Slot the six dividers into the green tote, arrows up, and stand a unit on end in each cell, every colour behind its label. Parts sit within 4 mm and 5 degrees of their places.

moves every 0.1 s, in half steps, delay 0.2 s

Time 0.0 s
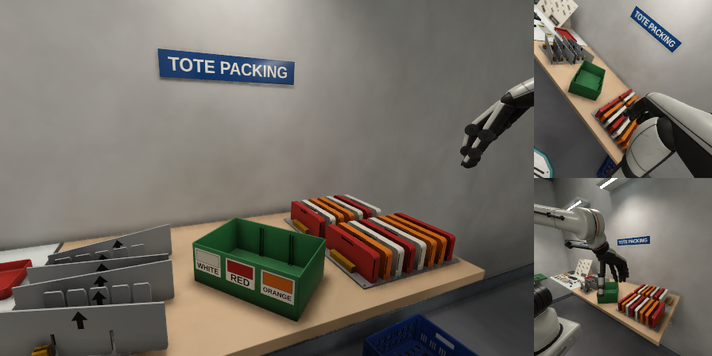C514 R611520359499600500436500577136t521485675i530648677m506649678r482650673l460647646e580438253

hold
Ri499500500m500498500
Ri497500500m500473498r500485502l500497502
Ri494500500m501437479r501441491l502469509
Ri493500499m502425446r502417458l509424494
Rm503448440r503433425l510416453
Rm502480460r501473440l505452435
Rr501495474l502489452
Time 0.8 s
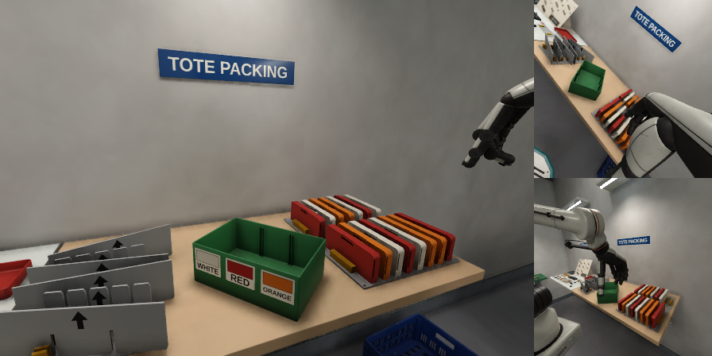C514 R611520359499600500436500577108t521484675i524647677m507581651r483585658l464604654e580438253

Rm500499492r501500497l500500484
Ri500501500m500500494r501500494l501500494
R500498500t500506501i500496500
R498494502t500511501i500490500
R498494502t500514501i500488500
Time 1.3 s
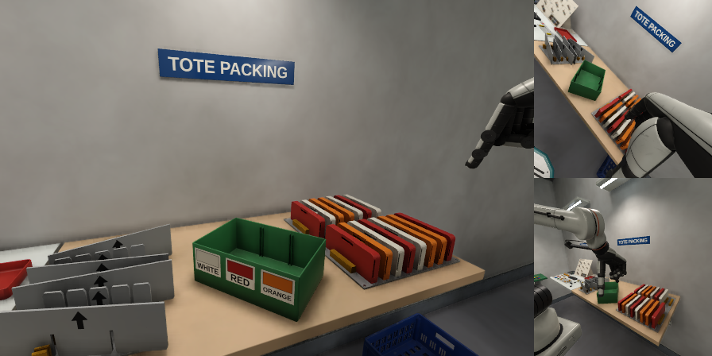C514 R611520359499600500436500577097t521484675i522643678m509562607r486557598l470554588e580438253

Rt500513500i500489500
Rt500512500i500488500
Rt500512500i500489500
Rt500512500i500489500
Rt500511500i500488500
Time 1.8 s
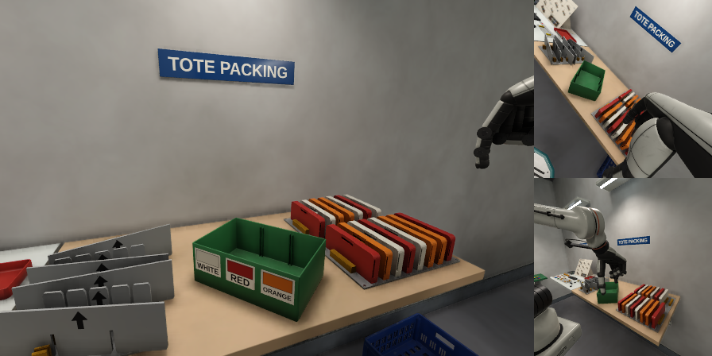C514 R611519359499600500436500577068t522504677i522625678m509562606r486557594l470555585e580438253

Rt500510500i500488500
Rt500510500i500488500
Rt500510500i500488500
Rt500510500i500488500
Rt500510500i500487500
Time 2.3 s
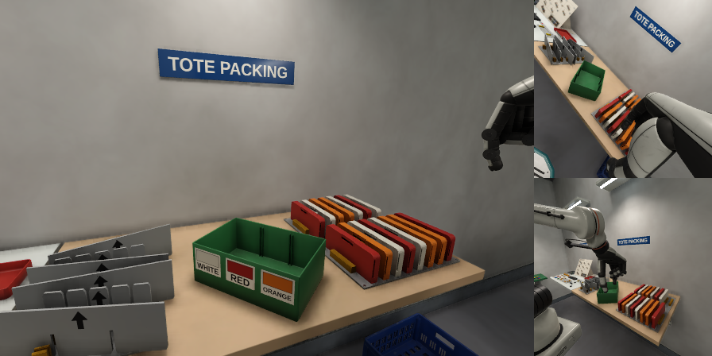C514 R611519359499600500436500577041t522522677i522606678m509562606r486557594l470555585e580438253

Rt500510500i500487500
Rt500511500i500494500
Rt500511500i500495500
Rt500510500
Rt500504499i501491498m500500498r500500499l500500498
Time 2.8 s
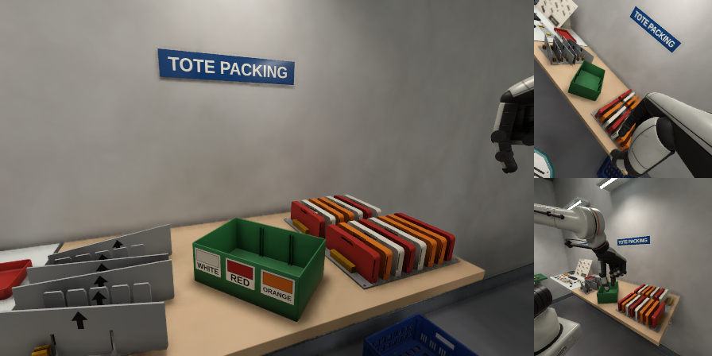C514 R611519359499600500436500577015t522538677i522587679m509562606r486557594l470555585e580438253

Rt500501500i500499500m500500499r500501500l500500499
R496504513500496500500t500502500r500501500
R489514539500492500500m500500501
R479526563500490500500
R464532581500488500500i500501500
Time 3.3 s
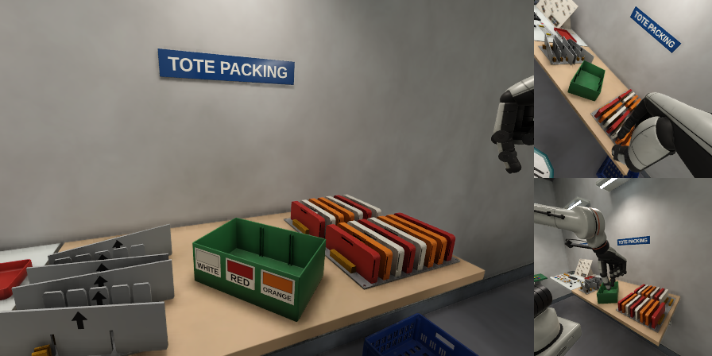C514 R611519360499600500435499576005t522546677i523583678m509562605r486557594l470555584e581438254

R448534582502488500500
R433534574504490501500
R421532562506492501500t499500500
R410528554
R406524543
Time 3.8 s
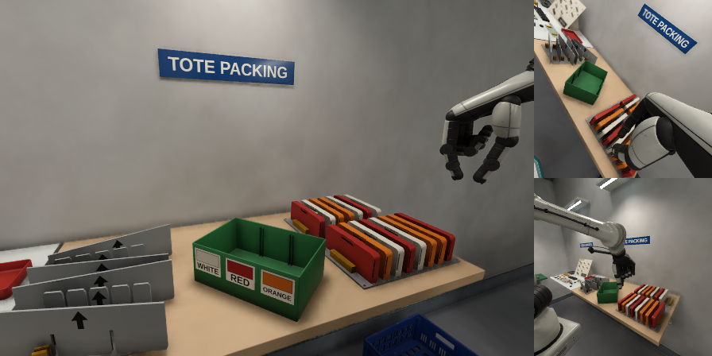C514 R599528380499600498428501569003t522548677i523584678m509562606r486558594l470555584e594433270

R399522534
R396520527
R395518523506502503500
R396516517506504503500
R395516511505506505500
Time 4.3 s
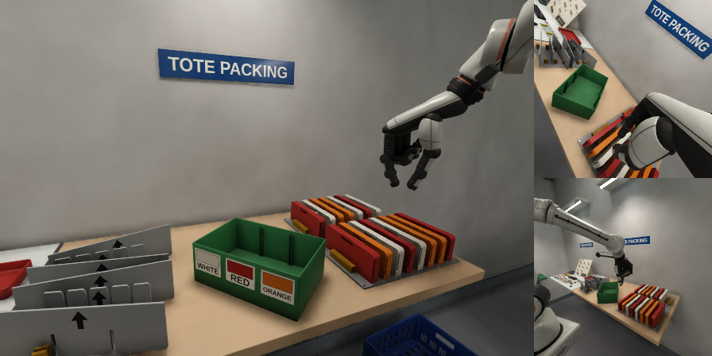C514 R573535391500600498426501568003t521548677i523584678m509562606r486558594l470555584e597433278

R393514508505506505500
R394514504504506503500
R392512502504506503500
R392512500503506505500
R393512498503508505500
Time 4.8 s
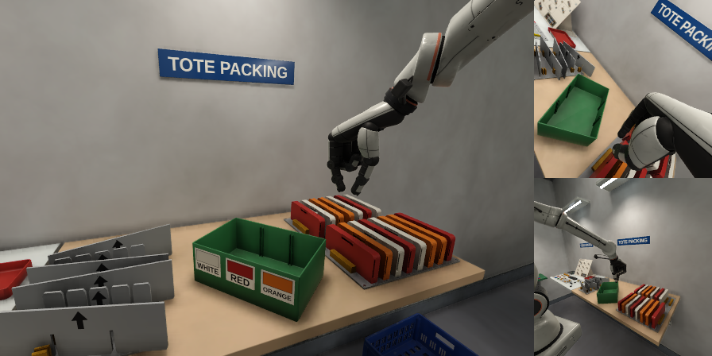C514 R544540395500600500430500571003t521548677i523584678m509562606r486558594l470555584e595433285

R393512494504508503500
R392510492504508503500
R392510492503508505500
R392510490503510505500
R392510488503510505500
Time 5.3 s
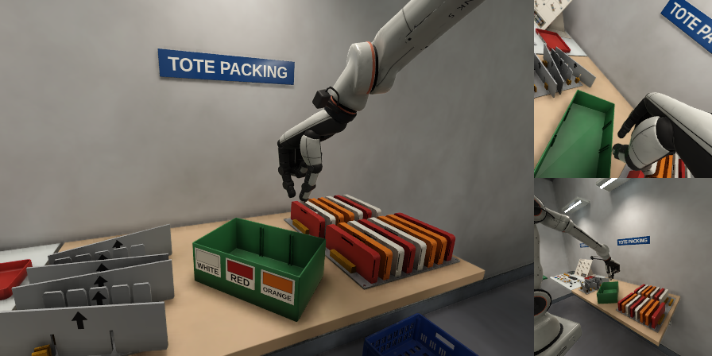C514 R515544395499600501435499576003t521548677i523584678m509562606r486558594l470555584e588435293

R391510488504508503500
R395510486504508503500
R393512486503510505500
R395512484501510504500
R397510485502510502500
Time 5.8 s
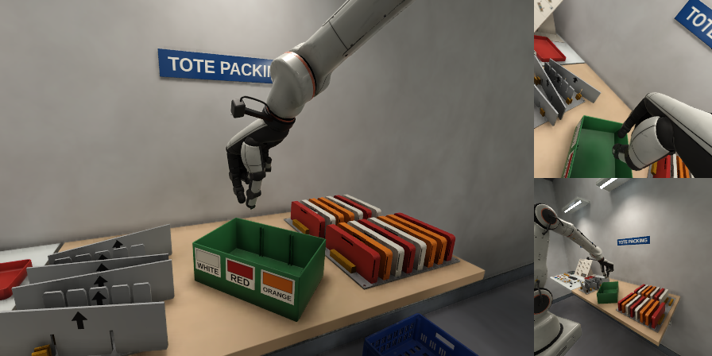C514 R489548393499600503441497581003t521548677i523584678m509562606r486558594l470555584e575439301

R397510483504510503500
R397512483504510503500
R397514483504510503500
R398514481502510502500
R398516479502510502500
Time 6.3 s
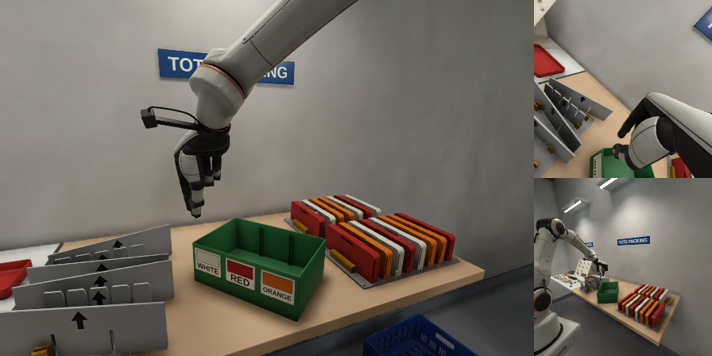C514 R456552388498600504450495587003t521548677i523584678m509562606r486558594l470555584e557448306

R398518481504510503500
R400520481504510503500
R404522480502508502500
R406526480502508502500
R418530482502506502500
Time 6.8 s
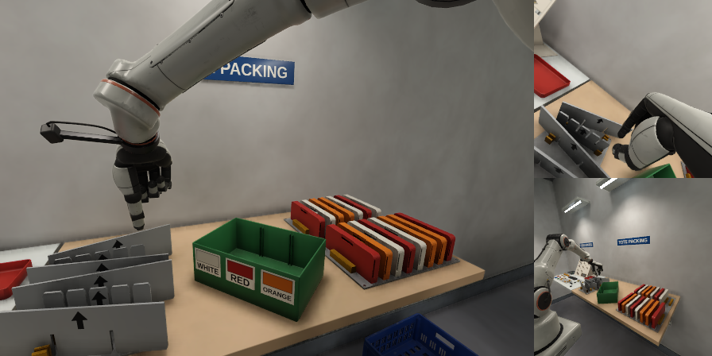C514 R427557383499600506459494591003t521548677i523584678m509562606r486558594l470555584e536465308

R441530486502504502500
R467522492
R488508498
hold
R502496500502500502500
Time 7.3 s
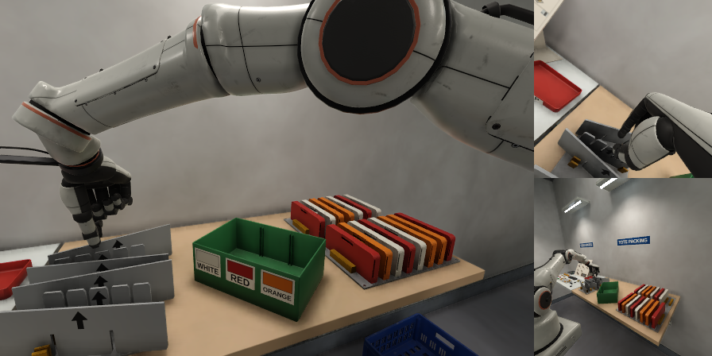C514 R408565379499600506464494593003t521548677i523584678m509562606r486558594l470555584e521487309

hold
hold
hold
R504496501
R506494499
R506494499
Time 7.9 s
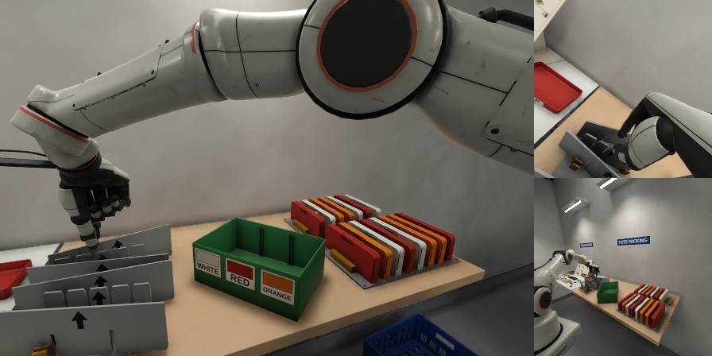C514 R407566379498600507464493593003t521548677i523584678m509562606r486558594l470555584e521487308

hold
hold
hold
R504498501
Re498492502
Re498486502
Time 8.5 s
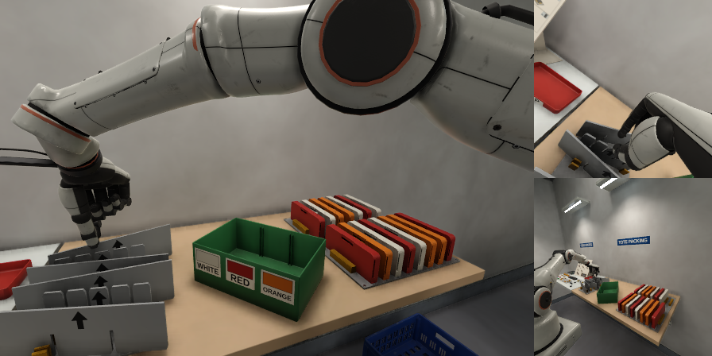C514 R408565379498600507464493593003t521548677i523584678m509562606r486558594l470555584e521487308

Re496486501
hold
hold
hold
hold
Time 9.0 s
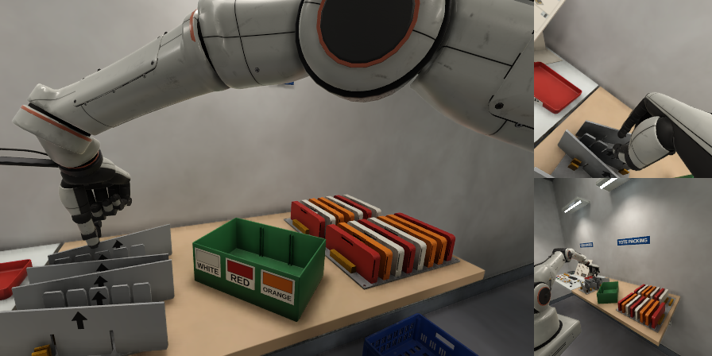C514 R408565379498600507464493593003t521548677i523584678m509562606r486558594l470555584e521484309

hold
R502496498
R502500498t500501500i500498500
R505514497500500502500t501505499i501494498m500500498r500500498l501500499
R507524495t500501500i500499500m500500499r500499500l500500501
R507524497500500502500m500500501l500500501
R505520497m500500501r500500501
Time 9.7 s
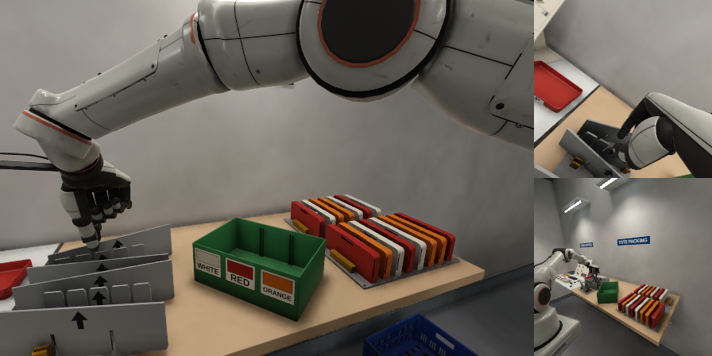C514 R408568378498600507464493593000t522551676i523580677m509562605r486558593l470555584e521484309

R504518499
R502516498
R502516500
R504514501
R504506501
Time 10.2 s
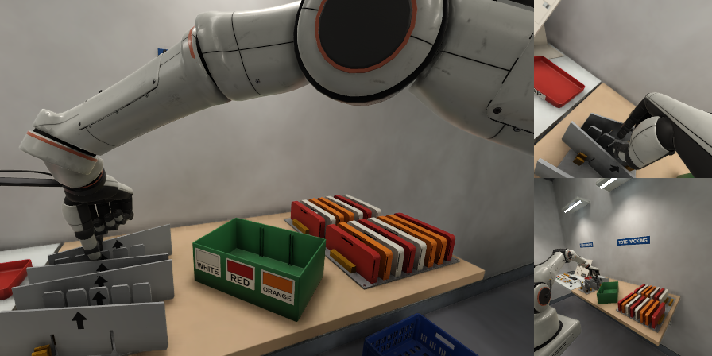C514 R408574378497600507464493593001t521550677i523583678m509562605r486557594l469555585e520484309

hold
Rt500501500i500498500
Rt500505500i500494500
hold
Rt500505500i501493500
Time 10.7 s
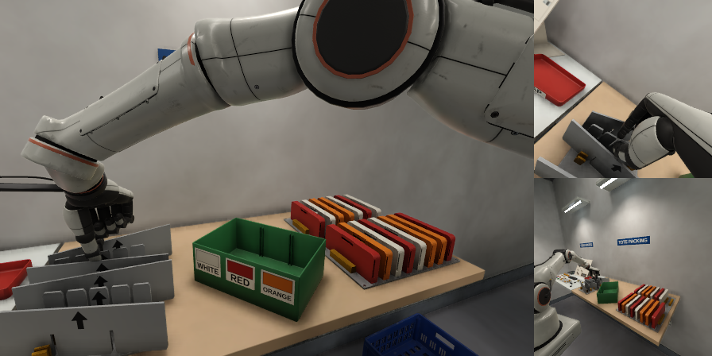C514 R408575378497600507464493593000t521550677i523582679m509562605r486557594l469555585e520485309

Rt500502499i500497499
Rt501507497i502492496m500500497r500500497l501501498
Rt501513495i502488494m500499495r500500496l501501496
R502478498t502517494i503486493r500500496
R502450498m500500495r500500496l501501496
